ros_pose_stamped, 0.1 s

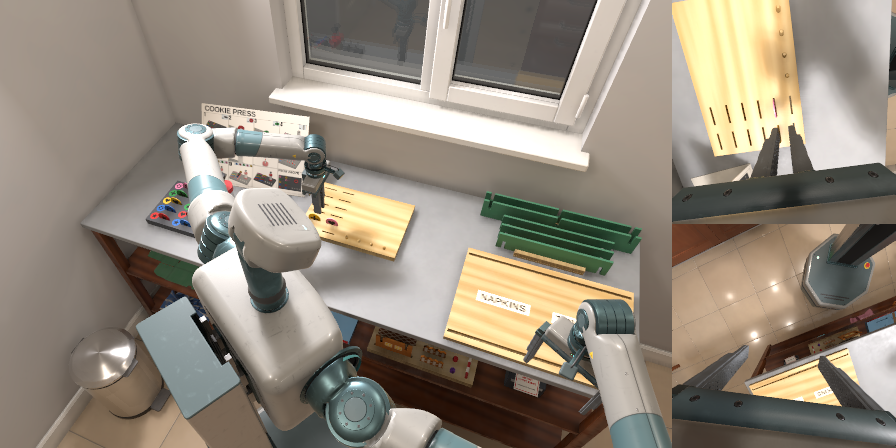R 470 -393 333, 0 0 -100, 0 100 0, 128. L 474 483 117, -1 0 -100, -86 -52 0, 17. Base. Camera -101 -451 1330, 36 53 -77, 80 -60 -4
right_pose: {position: {x: 0.4698, y: -0.3928, z: 0.3334}, orientation: {x: 0.000, y: -1.000, z: 0.000, w: 0.001}}
right_gripper: {position: 0.1280}
left_pose: {position: {x: 0.4739, y: 0.4828, z: 0.1167}, orientation: {x: 0.871, y: -0.492, z: -0.003, w: 0.000}}
left_gripper: {position: 0.0174}
base: {forward: 0.0000, left: 0.0000, turn_left: 0.000}

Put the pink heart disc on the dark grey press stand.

right_pose: {position: {x: 0.4698, y: -0.3931, z: 0.3331}, orientation: {x: 0.000, y: -1.000, z: 0.000, w: 0.001}}
left_pose: {position: {x: 0.5031, y: 0.4638, z: 0.0929}, orientation: {x: 0.870, y: -0.492, z: -0.001, w: -0.002}}
base: {forward: -0.0001, left: 0.0001, turn_left: 0.000}
